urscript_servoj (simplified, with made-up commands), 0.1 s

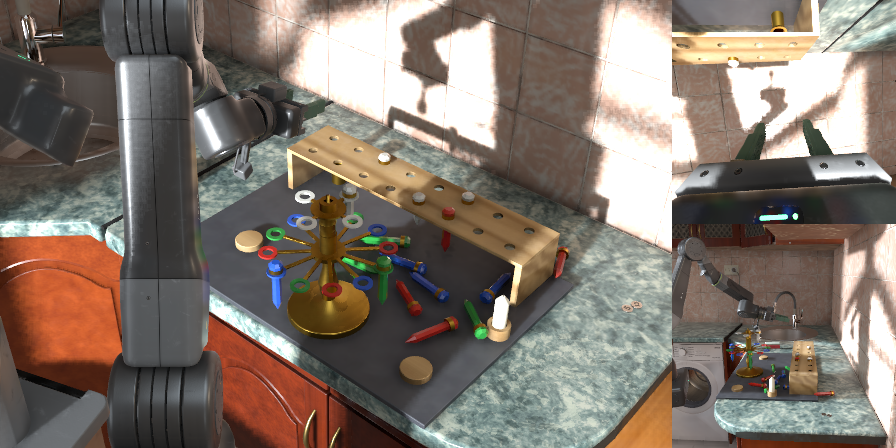R joints -23 33 90 66 -35 128, 688 111 237, 95 -16 -25, 17 99 0, 53. Torso joints 496. Base. Camera -538 -454 996, 74 30 -60, 38 -92 0
servoj([-0.3996, 0.5844, 1.5626, 1.1461, -0.6053, 2.2353])
rq_move(132)
set_torso([0.496])
set_base([0.000, 0.000, 0.0000])

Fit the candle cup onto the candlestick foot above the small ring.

servoj([-0.4036, 0.6279, 1.4867, 1.1933, -0.5947, 2.1799])
set_base([0.000, 0.000, -0.0001])
